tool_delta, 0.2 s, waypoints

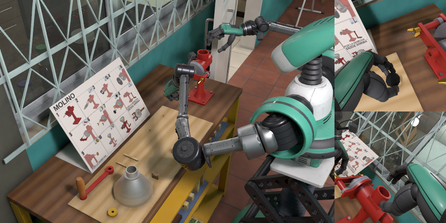R 212 740 1416, -60 80 -3, -80 -60 -5, 50, tips 15 15 124, 24 79 125, 6 80 125, -10 40 66, -21 39 59. L 60 888 1232, 39 89 21, 84 -26 -49, 28, tips 15 -23 124, 24 -67 125, 7 -66 125, -10 -43 56, -22 -42 51. Base. Camera 1024, 0 62 79, 100 0 0

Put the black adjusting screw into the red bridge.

R500500500500500500501t500500500i500500500m500500500r500500500l500500500 L499500490491515489485t502480495i498511497m500508497r500500500l501500500 B500500500
